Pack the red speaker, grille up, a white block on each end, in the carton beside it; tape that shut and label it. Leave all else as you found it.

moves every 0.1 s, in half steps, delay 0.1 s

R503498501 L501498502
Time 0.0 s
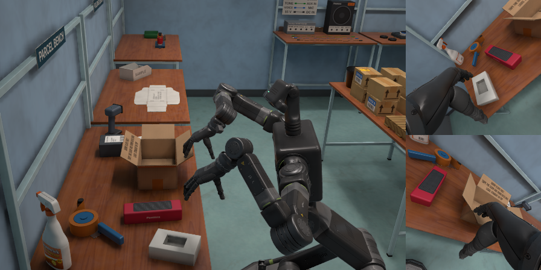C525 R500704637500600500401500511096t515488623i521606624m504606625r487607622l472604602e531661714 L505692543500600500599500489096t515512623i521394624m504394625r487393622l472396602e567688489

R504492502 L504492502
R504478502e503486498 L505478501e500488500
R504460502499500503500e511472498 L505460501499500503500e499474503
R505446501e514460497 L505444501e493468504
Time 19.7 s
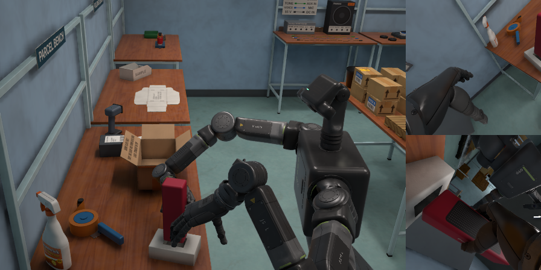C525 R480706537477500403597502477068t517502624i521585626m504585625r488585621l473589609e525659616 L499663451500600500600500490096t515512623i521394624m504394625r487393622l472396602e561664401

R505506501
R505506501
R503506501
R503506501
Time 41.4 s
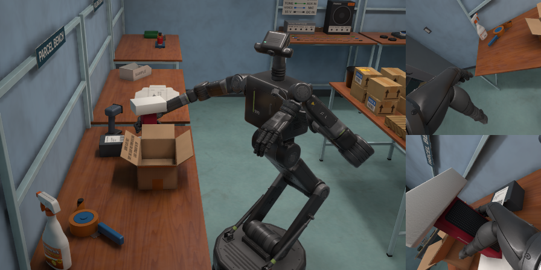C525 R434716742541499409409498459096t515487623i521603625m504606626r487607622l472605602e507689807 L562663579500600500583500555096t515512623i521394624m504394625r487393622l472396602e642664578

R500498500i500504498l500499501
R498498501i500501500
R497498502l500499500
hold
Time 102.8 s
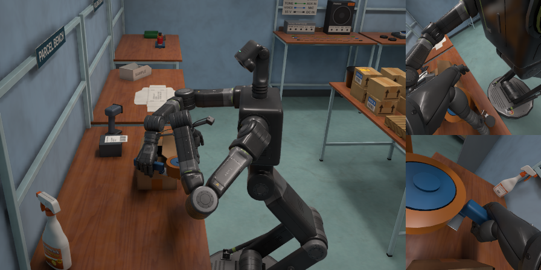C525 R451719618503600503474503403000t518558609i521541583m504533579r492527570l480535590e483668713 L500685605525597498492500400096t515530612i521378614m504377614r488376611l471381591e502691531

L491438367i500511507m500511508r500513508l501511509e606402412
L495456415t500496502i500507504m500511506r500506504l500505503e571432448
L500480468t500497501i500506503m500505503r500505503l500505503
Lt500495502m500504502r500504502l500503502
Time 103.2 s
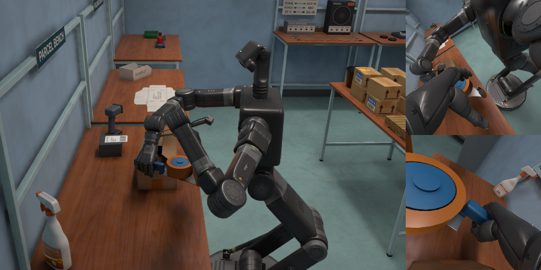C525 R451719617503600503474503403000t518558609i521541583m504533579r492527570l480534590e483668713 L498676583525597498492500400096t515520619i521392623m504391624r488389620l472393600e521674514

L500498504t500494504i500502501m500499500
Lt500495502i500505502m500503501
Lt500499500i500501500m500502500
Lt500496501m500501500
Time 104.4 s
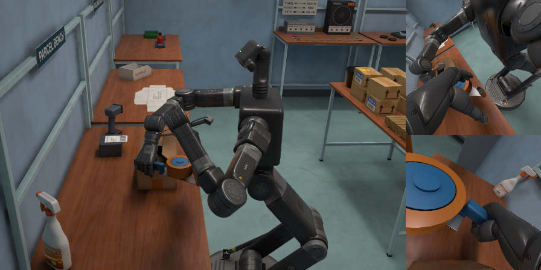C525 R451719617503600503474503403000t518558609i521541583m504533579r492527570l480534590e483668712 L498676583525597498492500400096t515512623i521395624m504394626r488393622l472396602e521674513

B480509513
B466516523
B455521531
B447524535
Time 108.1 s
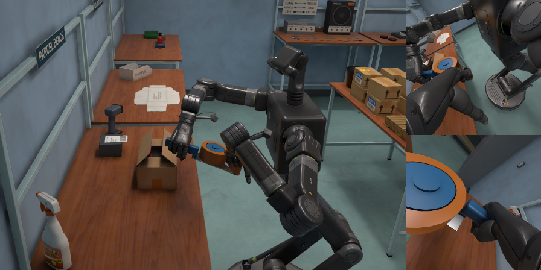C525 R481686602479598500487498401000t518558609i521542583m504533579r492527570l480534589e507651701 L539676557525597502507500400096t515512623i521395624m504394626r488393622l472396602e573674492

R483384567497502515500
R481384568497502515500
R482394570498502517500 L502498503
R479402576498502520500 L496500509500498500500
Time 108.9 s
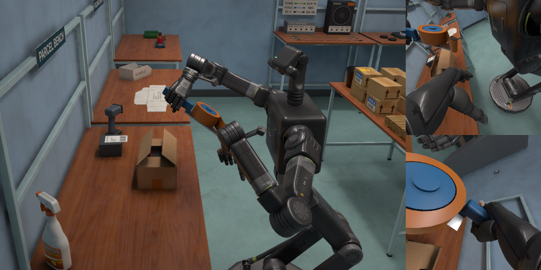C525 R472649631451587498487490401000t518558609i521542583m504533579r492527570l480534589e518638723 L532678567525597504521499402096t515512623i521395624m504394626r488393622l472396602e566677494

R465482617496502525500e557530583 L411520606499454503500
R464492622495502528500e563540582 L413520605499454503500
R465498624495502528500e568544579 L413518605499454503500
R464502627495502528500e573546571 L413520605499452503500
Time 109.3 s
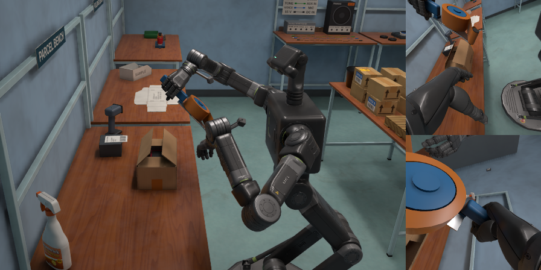C525 R464646654434575496488484402000t518558609i521542583m504533579r492527570l480534589e529643739 L514682587522597511550498413096t515512623i521395624m504394626r488393622l472396602e547681505

R463500625495502528500 L412520604500452504500
R463500625495502528500 L414520603500454504500
R463500625495504528500 L412520604499454503500
R463502625495504528500 L412520604499452503500
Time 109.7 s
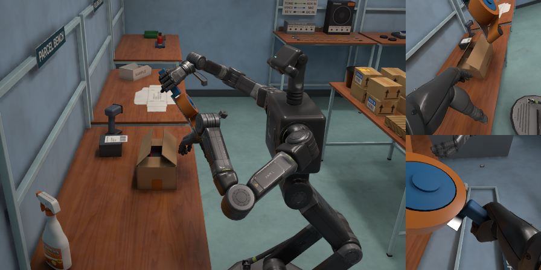C525 R455646679420560495491479403000t518558609i521542583m504533579r492527570l480535589e544652752 L496687608517597516574498432096t515512623i521395624m504394626r488393622l472396602e531683520

R462502623496502530500 L412520604499452503500
R463502620496502530500 L414520603500452504500
R461500621496502530500 L414520603499452503500
R461500621496502530500e524518509 L413522601499452503500
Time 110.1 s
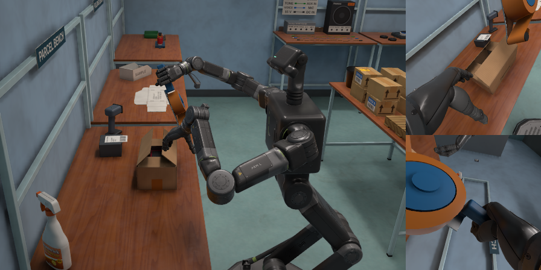C525 R447647704409541495494474404000t518558609i521542583m504533579r492527570l480535590e556658758 L479691629511598519591498459096t515512623i521395624m504394626r488393622l472396602e518682540

R461500621496502530500 L413520601499454503500
R461500621496504530500 L413520601499454503500
R463504613498502529500 L415518602499454503500e484462633
R466514605497502527500e467554479 L420520594499456503500e489440626
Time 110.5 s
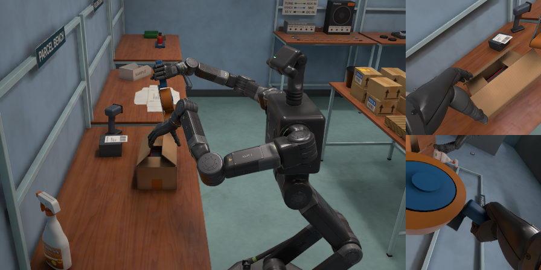C525 R439647729402521496498471404000t518558609i521542583m504533579r492527570l480535590e559663759 L461695649505598521599498488096t515512623i521395624m504394626r488393622l472396602e511679564

R474532587497502523500e462566474 L447512560500470504500e495448584
R480558565497502515500e463574468 L478504522
R489578536500502512500e475574468
R496598516e483578466 L503498494501498502500
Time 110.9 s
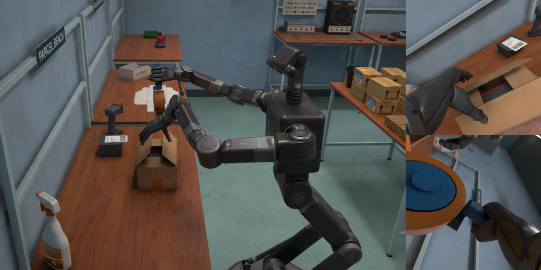C525 R433655746400506496502469405000t518558609i521542583m504533579r492527570l480535590e552675754 L452698661500598520600499505096t515512623i521395624m504394626r488393622l472396602e510670581

R500616504e488586459
R504616502e487586452
R504580500 L502498499
R503530498
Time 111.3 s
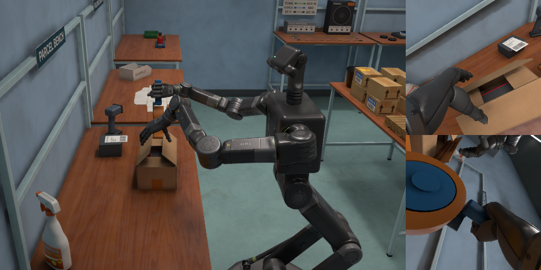C525 R433678748400504497502469405000t518558609i521542583m504533579r492527570l480535590e550692747 L452698660499598521600500506096t515512623i521395624m504394626r488393622l472396602e510670581

hold
hold
hold
hold
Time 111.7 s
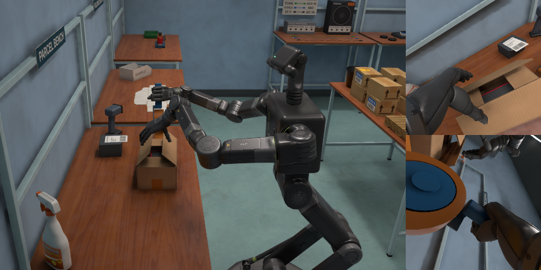C525 R433680748400504497502470405000t518558609i521542583m504533579r492527570l480535590e549695745 L452698660499598521600500506096t515512623i521395624m504394626r488393622l472396602e510671581

hold
R500496496 L501498497
hold
L502496496
R503496498499500498500 L502496496
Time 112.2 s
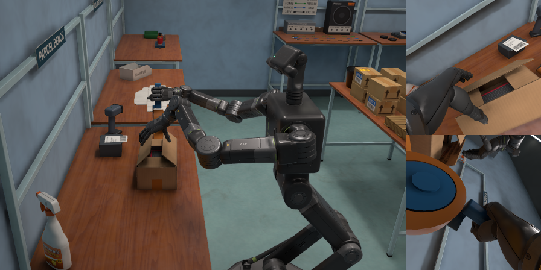C525 R432680748400504497502470405000t518558609i521542583m504533579r492527570l480535590e549695745 L452698660499598521600500506096t515512623i521395624m504394626r488393622l472396602e510671581

hold
hold
R502494496 L508516493t500493502i500505501m500505500r500505500l500503502e499500494
L513534490500502500500t500487502i500511501m500511500r500511500l500507504e498500480
L513542490t500487501i500511501m500511500r500511500l500507504e499500478
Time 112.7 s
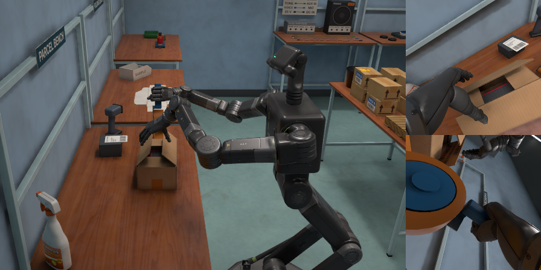C525 R432680748400505497502469405000t518558609i521542583m504533579r492527570l480535590e549695745 L452698660499598521600500506096t515511623i521396625m504395626r488395622l472397603e510670580

L508538493t500490500i500511500m500511500r500511500l500509504e498494485
L505534497t500492499i500511500m500511500r500511500l501510504e499492494
L505534497t500490500i500510500m500498500r500511500l500509502e498488497
L503536498t499500500i500499500m499500500r500505500l500505501e500488496
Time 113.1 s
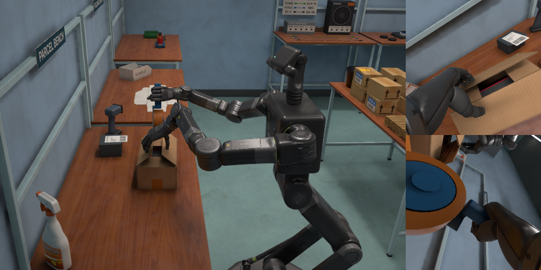C525 R432680747400505497502469405000t518558609i521542583m504533579r492527570l480535590e549695744 L453706659499598521600500505070t516495625i521412626m504409625r488410622l472408608e509670576

L502538496t500496500i500499500m500501500r500501500e499488498
L502536496t500494500i500502500m500507500r500501500l500503500e499498503
L503534498t500492500i500505500
L503532498t500491500i500505500m500506500r499501500l500503500
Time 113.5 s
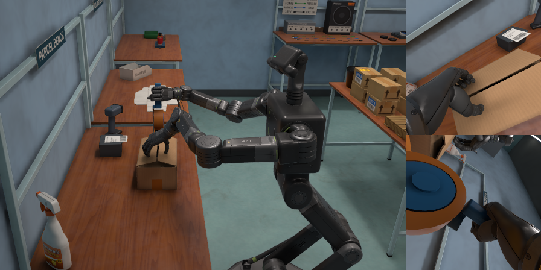C525 R432680748400505497502469405000t518558609i521542583m504533579r492527570l480535590e549695744 L453712659499598521600500505062t516490625i521415626m504411625r488416621l472414609e509667575

L503530498t500490499i500505500m500507500r499501500l500502500
Lt500489499i500505500m500507500r500502500
Lt500488498i500506499m500509500r500502500
Lt500488498i500507499m500510500
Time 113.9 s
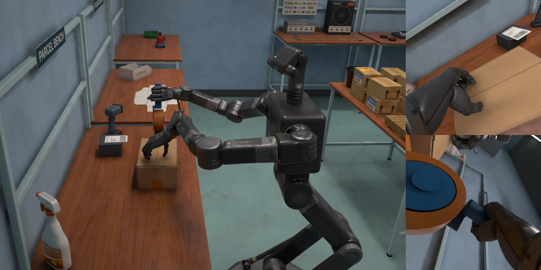C525 R432680748400505497502469405000t518558609i521542583m504533579r492527570l480535590e549695744 L453715659498598521600501505051t516483624i521421626m505413625r488417621l473418609e509668575

L506518499t500488498i500506499m499512500r500502500
Li500505499r500502500
R506498487499500498500 Lt499499500i500501500m499509500
R514506469496502498500e518530492 Lt499505501i500497500m499508500
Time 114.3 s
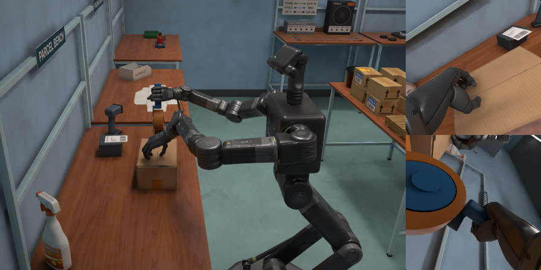C525 R432680748400505497502469405000t518558609i521542583m504533579r492527570l480535590e549695744 L453715659497598520600502505033t517471622i521429624m505416624r488419621l473418609e509668575

R519510457 Lt499508502i500495501m499506501
R516506459497502499500 Lt498509502i500495501
R510498465 Lt499510502
R506496467 Lt499509501i500498500m499505501r500500501
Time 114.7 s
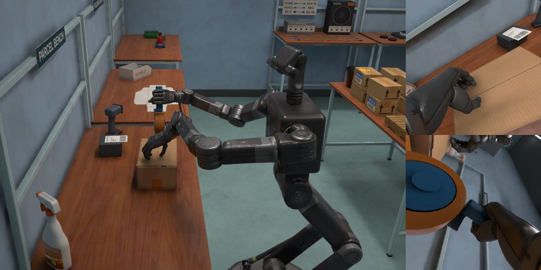C525 R435682741400505498501468405000t518558609i521542583m504533579r492527570l480535590e553701743 L452715659497598520600502505038t516474623i521425625m505416624r488420621l473418609e509668575

R504490470 Li500498500
R502480476496500498500 Lt499507501
R502470483
R503460489t501525481 Li500499500
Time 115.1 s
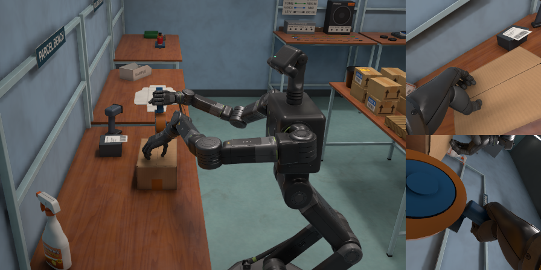C525 R435681737400504498500470405000t518558608i521541581m504533578r492527570l481535590e554702743 L452715659497598520600502505044t516479624i521422625m504416625r488420621l473418609e509668575

R502456492495500499500 Lt499505500
R502456487496500498500
R502458480499500498500
R502460476502502499500e502482512
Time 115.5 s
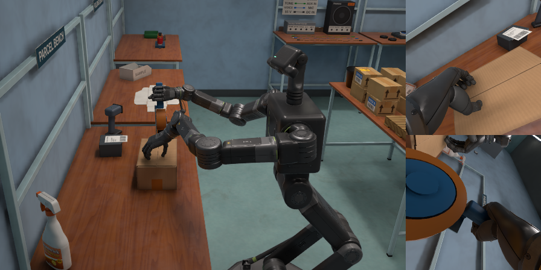C525 R435674736400504498501471404000t517559609i521541581m505533578r492527570l481536590e553699745 L452715659497598520600502505047t516481624i521421625m504416625r488420622l473418609e509668575

R502462471503502498500e502480512
R504464470503502498500e502480512
R503468468503500498500e502484511 Lm500505500
R503474468502500499500e501488509
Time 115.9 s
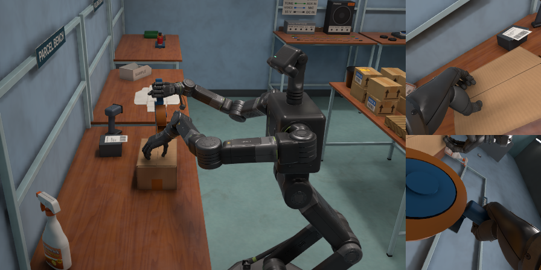C525 R435668732400504498501479402000t516559609i521541581m505532578r492527570l481536590e554694747 L452715659497598520600502505047t516481624i521421625m504416625r488420622l473418609e509668575

R502482467502500499500e501492506
R503484468502502499500
R503486468501502497500
R503496466501502497500
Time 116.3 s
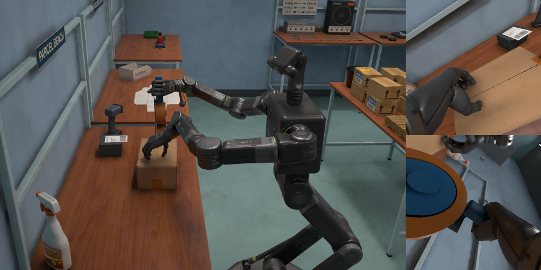C525 R436663726400503498501484401000t516559609i521541581m505532578r492527569l481535590e553692749 L453715658497598520600502505048t516482624i521421625m505416625r488420621l473418609e509668575

R504496470503500498500 Lr499500500
R504500470504500500500
R503500477t503524481
R503502485502500499500
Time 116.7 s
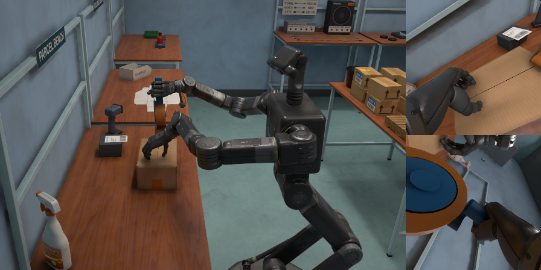C525 R436663720400504499501486401000t516560609i521542581m505532578r492527569l481535589e554691749 L453715658497598520600502505048t516482624i521421625m505416625r488420621l473418609e509668575

Rt502524481m502500493
hold
hold
R503500485
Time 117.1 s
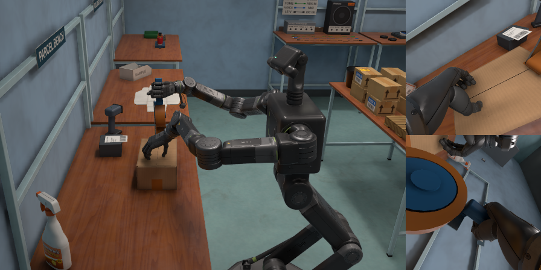C525 R436663719400504499501486401000t516560609i521542581m506533578r492527569l481534589e554691749 L453715658497598520600502505048t516482624i521421625m505416625r488420621l473418609e509669575

R503502473503500498500
R505502453506500499500
R504498442507500500500e500488504
R505496433507500500500e496484505 Lt500501500i500501500
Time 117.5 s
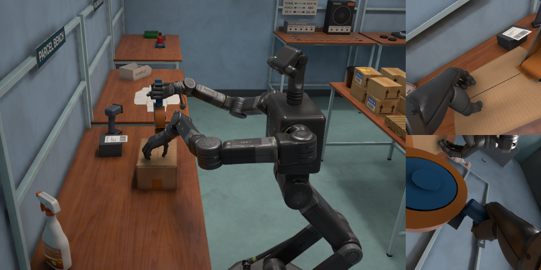C525 R436664715400505499500487401000t515560609i521542581m506533578r492527569l481534589e553691749 L453715658497598520600502505049t515483624i521421625m505416624r488420621l473418609e509669575

R505494433507500500500e493482504
R508494433509500499500l503497495e490482503
R507492432510500501500e487482501
R505492433m502500493l504497494e483482498
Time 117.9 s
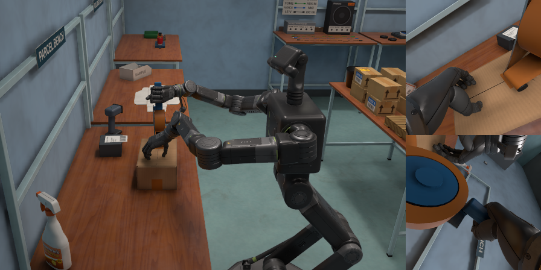C525 R437664702400505499500491400000t515560609i521543581m506533577r492527569l481533588e552688750 L453715658497598520600502505048t515483624i521422625m505416624r488420621l473418609e509668575

R505494433507498500500e479486496 Li500499500
R505494433507498500500
R506494434507500500500
R505494456
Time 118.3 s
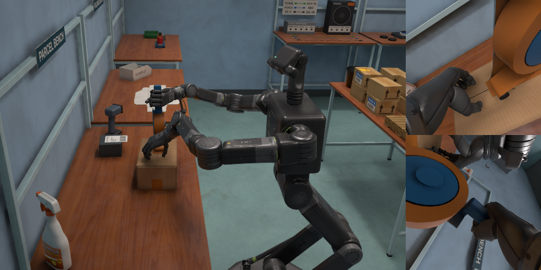C525 R437663689400504499501495400000t516561609i521543581m507533577r492527569l481533587e548685749 L453715658497598520600502505049t515483624i521422625m505416624r488420621l473418609e509669575

Li500501500
Lt500499500
hold
hold
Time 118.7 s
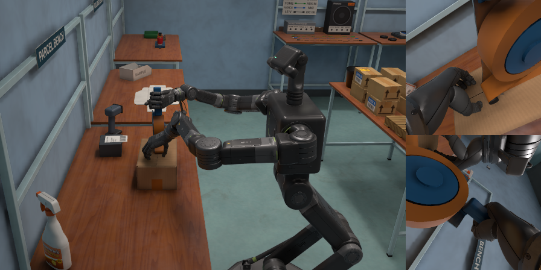C525 R438663684400504500500497400000t515561609i521543581m507533577r492527569l481533586e546686747 L453715658497598520600502505048t515483624i521422625m505416624r488420621l473418609e509668575

L515492498501500497500t500501501i500499500m499504501r500499501l500499500
L529472497500502504500t500507501i500494500m499500501r500495501l500498500
L560474496499508522500t500513500i500489500m499494500r500491500l500492499
L588494493496512541500t500513500i500489500m500491500r500491500l500491499e501504458
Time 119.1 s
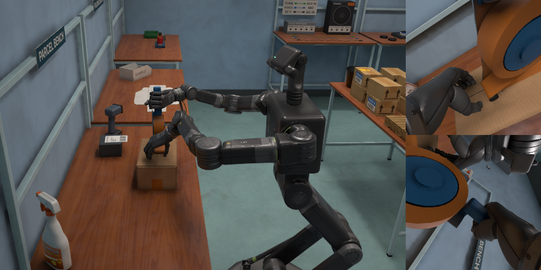C525 R437663684400504499500496400000t515561609i521543581m507533577r492527569l481533586e546686747 L455713659496598520600503504050t515484625i521420625m504419625r488418622l472417609e509668574

L601516491494514554500e503518466
L592524491495516560500e505524481
L568528493495518563500e506532494
Rl504498495 L546530496495518563500e506532506
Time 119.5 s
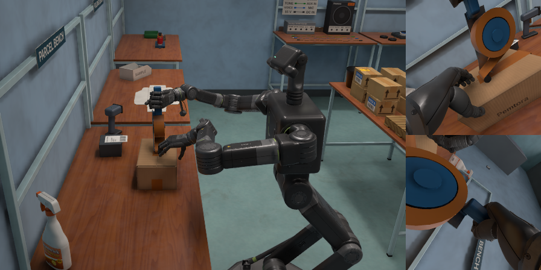C525 R438662684400504499500497400000t515560609i521543581m507533577r492527569l481533586e546686747 L470714657466592519593536495072t515497625i521410626m504410625r488409622l472407608e509670567

Rt502524481 L530532499494516559500e505534513
R502498492504500500500l504498494 L522530499496514553500e506534515
R503498466512498500500t502524480 L515532498497510539500e511544507
R504498435522498501500t502525480l503498495 L510532497498506524500e516550500
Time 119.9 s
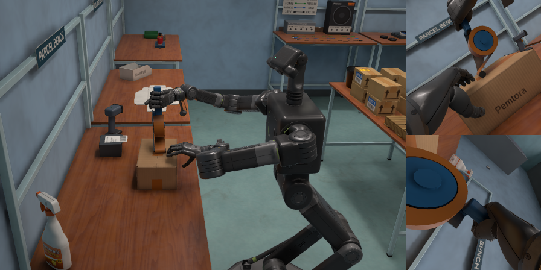C525 R438662684400504499500497400000t515560609i521543581m507533577r492527569l482533585e545686747 L476720657434572521571569484073t515498625i521410625m504410625r488409622l472408608e510677569

R505502416527500503500 L505534497498504513500e515546498
R506504414530500504500 L502534496e514542497
R507510415529500502500 L499522498e509528499
R505514416529500502500 L499516498
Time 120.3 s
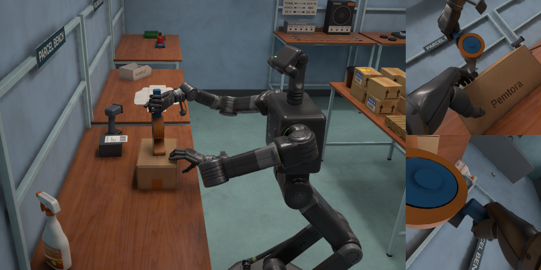C525 R438661670400503499501512401000t514560610i521543581m507533577r492527569l482532583e537687740 L477725657426564523561577481075t515498625i521407625m504407625r488409622l472408608e513685568

R502520416527500503500 Li500505501
R501524417527500503500 Li500506501m500506501
R500528415526500501500 Li500507501r500503500
R501532414524502502500l504498496 Li500508501m501508501
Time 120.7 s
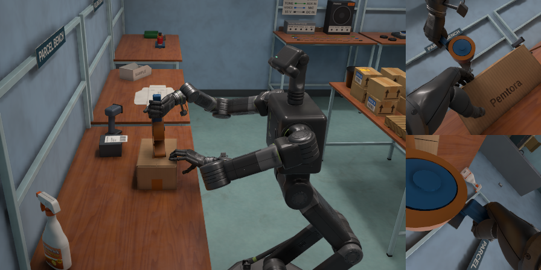C525 R440660655400502499502530405000t514560610i521543581m507533577r492527569l481532583e527686731 L478726657426563523560578481078t515498625i521405625m504405625r488407622l472408608e514687568

R500536415523502503500l504498495 Li501509501
R501538417522500501500 Li501509501m501509500r500504500
R501540417520500502500 Li500510501m501509500
R503542417515500503500m502501493 Lm500510500
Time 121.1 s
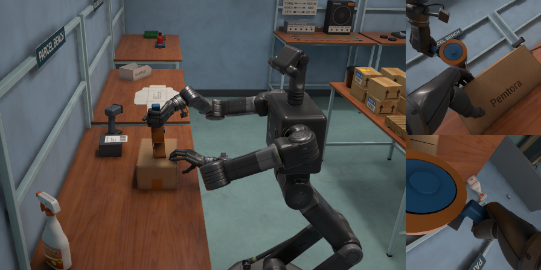C525 R440663639400501499501549413000t514560610i521543581m507533577r492527569l481532582e518683719 L478726657425562523559578481077t515498625i521406625m504406625r488407622l472408608e514687568

R504544419514500504500e482522432 Li500511500m500510500
R502546418513500502500 Lm500510500
R502546418513502502500 Li500511500m500510500r499503500
R504548422511502503500 Lm500510500
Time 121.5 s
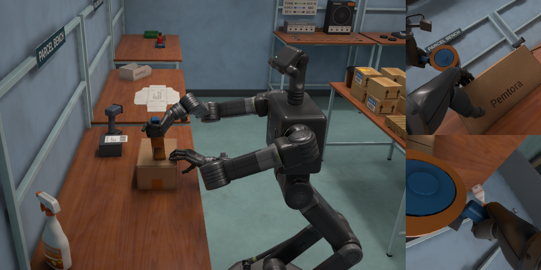C525 R441668624400500499501565424000t514560610i521543581m507533577r492527569l481533582e512682705 L477726657425562523559578481075t515498625i521408625m504407625r488409622l472408608e514687568

R504550422510500501500 Li500511501m501511500
R503550425508500502500
R503548425505500501500 Li500511501r500502500
R505544428504502502500 Li500512501m500511500
